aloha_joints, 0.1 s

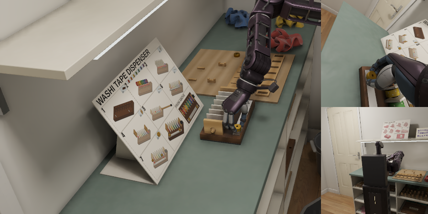R joints 106 6 -114 104 63 -45 70, 450 147 47, -1 1 -100, 71 70 0, 19, tips 13 22 105, 20 53 106, 5 54 105, -8 36 47, -18 35 42. Torso joints 562. Base. Camera 306 1163 785, 30 -79 -53, -95 -27 -14
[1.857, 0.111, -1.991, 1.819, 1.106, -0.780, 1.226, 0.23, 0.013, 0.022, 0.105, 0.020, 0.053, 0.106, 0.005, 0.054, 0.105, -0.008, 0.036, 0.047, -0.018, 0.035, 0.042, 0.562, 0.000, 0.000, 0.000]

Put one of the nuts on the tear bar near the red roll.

[1.852, 0.109, -1.991, 1.817, 1.102, -0.781, 1.229, 0.05, 0.013, 0.029, 0.103, 0.019, 0.049, 0.104, 0.005, 0.051, 0.104, -0.008, 0.036, 0.046, -0.018, 0.034, 0.043, 0.562, 0.000, 0.000, 0.000]
